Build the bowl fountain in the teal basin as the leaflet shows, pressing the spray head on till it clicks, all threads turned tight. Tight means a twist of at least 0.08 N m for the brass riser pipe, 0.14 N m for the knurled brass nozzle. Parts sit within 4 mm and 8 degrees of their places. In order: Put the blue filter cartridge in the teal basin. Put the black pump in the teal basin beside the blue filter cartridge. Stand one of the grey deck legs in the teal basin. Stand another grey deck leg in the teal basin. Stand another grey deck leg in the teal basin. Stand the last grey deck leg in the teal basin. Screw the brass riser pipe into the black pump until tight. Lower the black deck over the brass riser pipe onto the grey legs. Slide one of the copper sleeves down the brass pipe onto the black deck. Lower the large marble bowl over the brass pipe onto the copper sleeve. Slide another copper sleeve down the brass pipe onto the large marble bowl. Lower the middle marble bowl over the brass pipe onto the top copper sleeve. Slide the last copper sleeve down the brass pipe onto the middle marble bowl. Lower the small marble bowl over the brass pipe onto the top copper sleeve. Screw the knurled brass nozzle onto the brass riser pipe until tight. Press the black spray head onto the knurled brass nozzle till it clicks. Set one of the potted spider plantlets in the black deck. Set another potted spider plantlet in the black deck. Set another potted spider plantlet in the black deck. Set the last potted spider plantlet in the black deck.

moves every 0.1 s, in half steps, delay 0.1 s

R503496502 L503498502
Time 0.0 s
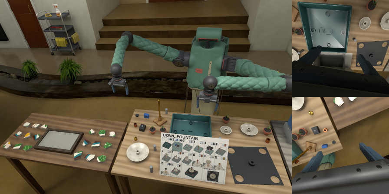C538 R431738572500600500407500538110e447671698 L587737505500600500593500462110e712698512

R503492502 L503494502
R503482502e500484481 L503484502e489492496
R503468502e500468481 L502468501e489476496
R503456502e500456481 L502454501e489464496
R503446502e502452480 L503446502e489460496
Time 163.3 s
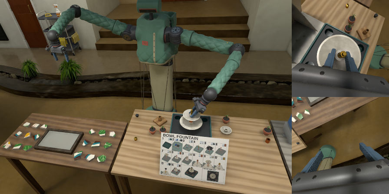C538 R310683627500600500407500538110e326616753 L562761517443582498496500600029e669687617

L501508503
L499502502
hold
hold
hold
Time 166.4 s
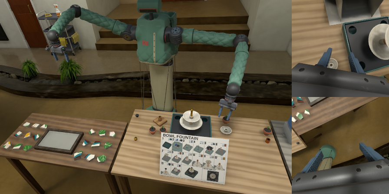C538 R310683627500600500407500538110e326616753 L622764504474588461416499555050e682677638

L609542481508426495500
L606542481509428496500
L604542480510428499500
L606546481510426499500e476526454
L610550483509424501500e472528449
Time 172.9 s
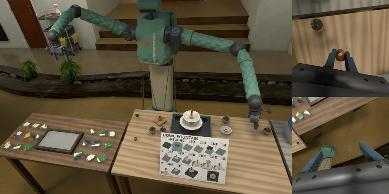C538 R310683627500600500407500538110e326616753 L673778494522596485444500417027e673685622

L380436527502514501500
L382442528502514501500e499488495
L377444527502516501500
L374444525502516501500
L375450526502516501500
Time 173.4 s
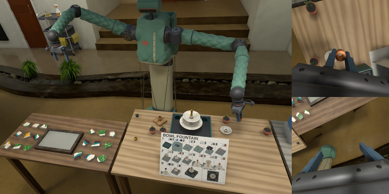C538 R310683627500600500407500538110e326616753 L643762500520596482434500425027e675681626

L375454526500516500500
L373454527500514500500
L374458528502514501500
L374458528501514503500
L372460529500514500500e465504449
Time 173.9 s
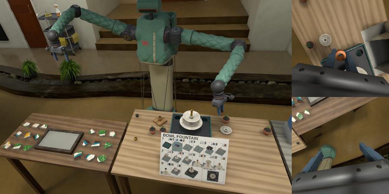C538 R310683627500600500407500538110e326616753 L611751507518596480424500435027e673681621

L374462528500512500500e459502443
L373464527500510500500e456506441
L383470526500508500500e452506439
L397476525500508500500
L416480520502506501500
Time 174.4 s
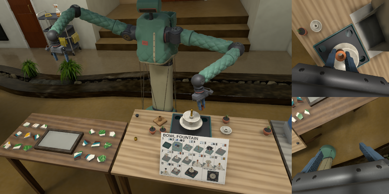C538 R310683627500600500407500538110e326616753 L578742513515596478418500443027e664681610

L444486516
L466492510500502500500
hold
L496496502
hold
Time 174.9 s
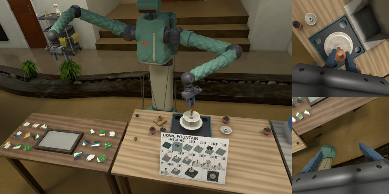C538 R310683627500600500407500538110e326616754 L564740517515596478416501446027e659682604

hold
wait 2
L503498502
L504500500
hold
hold
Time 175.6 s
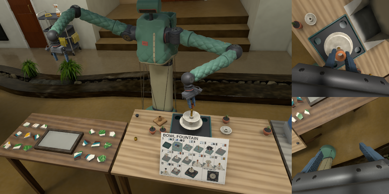C538 R310683627500600500407500538110e326616754 L564740516515597478416500446027e659682604

hold
L503506502
L505516503
L503520502
L502516501
L501514503
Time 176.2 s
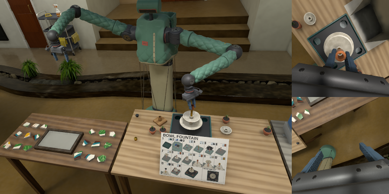C538 R310683627500600500407500538110e326616754 L565744516515597478416500446027e659683604

L501514503
L501516503
L501518503
L501524503
L501530503
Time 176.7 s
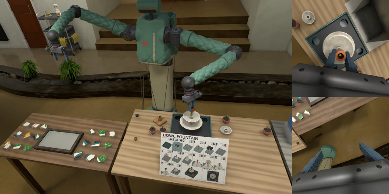C538 R310683627500600500407500538110e326616754 L565749516515597478416500446027e659684604

L502534501
L501538503499500502500
L501532503
L501524503
L501516503
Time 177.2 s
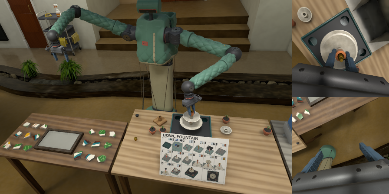C538 R310683627500600500407500538110e326616754 L565758516514597478416500446027e658687604

L501512503
hold
hold
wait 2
L502496501500500500515
hold
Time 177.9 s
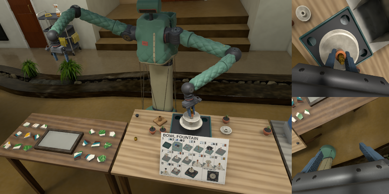C538 R310683627500600500407500538110e326616754 L565761516514597478416500446027e658688603

hold
L501498503
hold
hold
hold
L499476506
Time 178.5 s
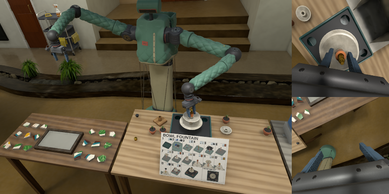C538 R310683627500600500407500538110e326616754 L565761516514597478416500446042e658688603

L496454511e493484491
L495434516
L500426519498498499500
L520430521498496499500
L545438517497496498500
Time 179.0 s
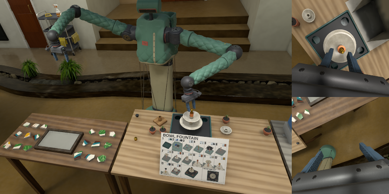C538 R310683627500600500407500538110e326616754 L564747519515596477417500445042e659684605

L580474514495494497500
L603510510495492497500
L617542506494492494500
L615562503492490493500
L610578502491490492500
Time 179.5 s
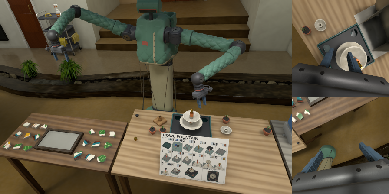C538 R310683628500600500407500538110e326616754 L588748522519595474420500440042e670681618

L601582502491490492500
L596590503491488492500
L589590503491488492500
L586594504491490492500
L581600504492490493500
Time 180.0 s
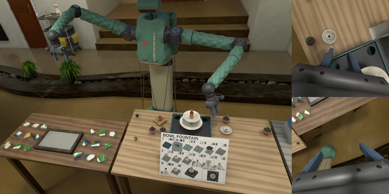C538 R310683627500600500407500538110e326616753 L614771522529591469427500432042e677682629

L572600503492492493500
L568602503492492493500e489514480
L554588504494494494500e485516477
L538570502496496495500
L525550505
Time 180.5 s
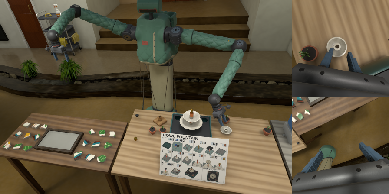C538 R310683627500600500407500538110e326616753 L631797522536587466432500427042e677684628

L514526504498498499500
L505508503
hold
hold
hold
L499498502
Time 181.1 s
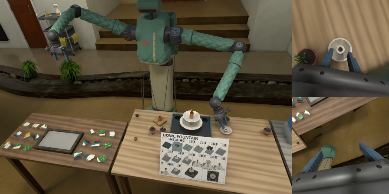C538 R310683627500600500407500538110e326616753 L634803522537587466433500426042e676686627

hold
hold
L497496501
hold
hold
hold
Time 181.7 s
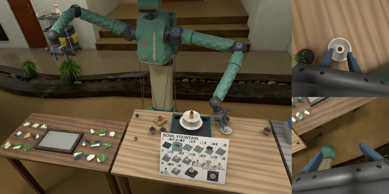C538 R310683627500600500407500538110e326616753 L633803522537587466432500426042e675687627

L505510499
L510522494
L514530492
L513528489
L510522492
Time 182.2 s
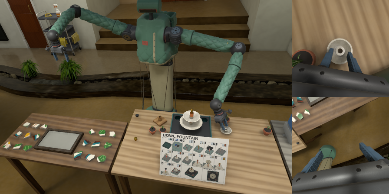C538 R310683627500600500407500538110e326616753 L635808520537587466433500426042e674688625

L506514497
hold
hold
hold
L499496502500500500480
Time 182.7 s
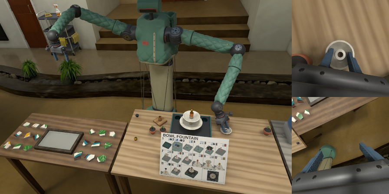C538 R310683627500600500407500538110e326616753 L637812519537587466433500426042e673690624

hold
hold
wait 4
L499496502500500500490
hold
hold
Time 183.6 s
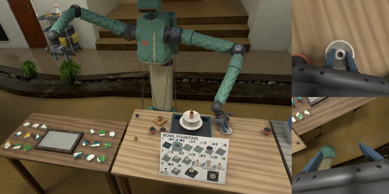C538 R310683627500600500407500538110e326616753 L637812519537587466433500426029e673690624

hold
hold
L501496503
hold
L501494503
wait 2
L498474503
L496446502
L489412503500504500500
L476388502500510500500
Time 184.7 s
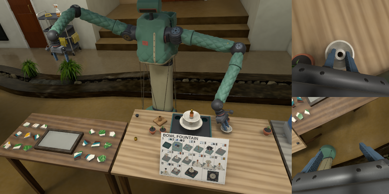C538 R310683627500600500407500538110e326616753 L637805519537587466432500426029e675688626

L462374501500514500500
L450372498500516500500
L439376497500518500500
L432382497500520500500
L421384495500522500500
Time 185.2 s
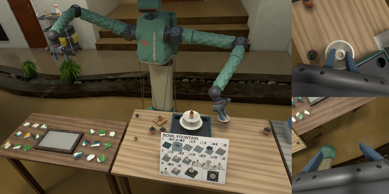C538 R310683627500600500407500538110e326616753 L625774519531587462423500437029e679681633

L413390498500522500500
L406394498500524500500
L399402498500524500500
Re500496484 L390410498500522500500e470502448
L385422497500520500500
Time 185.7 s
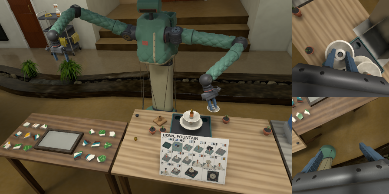C538 R310683627500600500407500538110e326616753 L601747517523587456411500454029e678679631

L379436496497518501500
L378456498500516500500
L394480498500514500500
L414498500500510500500
L441506502499506502500
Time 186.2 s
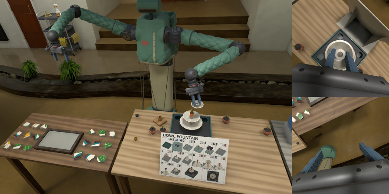C538 R310684627500600500407500538110e326616753 L571736516516587453405500468029e668681615

L464506502e472504465
L485504503
hold
hold
hold
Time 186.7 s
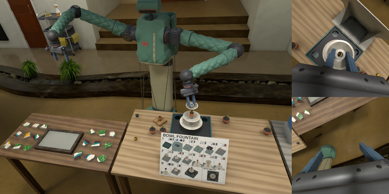C538 R310683627500600500407500538110e326617754 L564738516515587453405500469029e664682609

hold
hold
hold
L503498502
hold
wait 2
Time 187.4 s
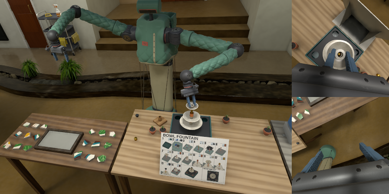C538 R310683627500600500407500538110e326617754 L564738516515587453405500469029e664682609

L502504501
L503512499
L503518502
L502516501
L501514503498500499500
L501514503
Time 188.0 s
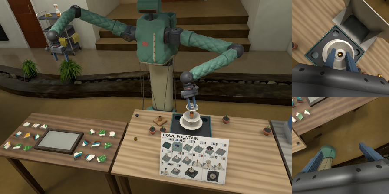C538 R310683627500600500407500538110e326617753 L565742516515587453405500469029e664683609

L501516503
L501520503
L501522503
L501520503
L502516501
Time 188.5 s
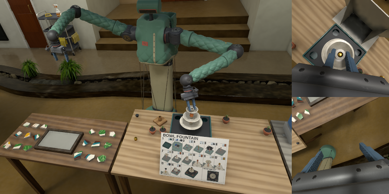C538 R310683627500600500407500538110e326617754 L565747516515587452405500469029e663684609

L501512503
hold
L501498503
hold
hold
L501498503500500500510
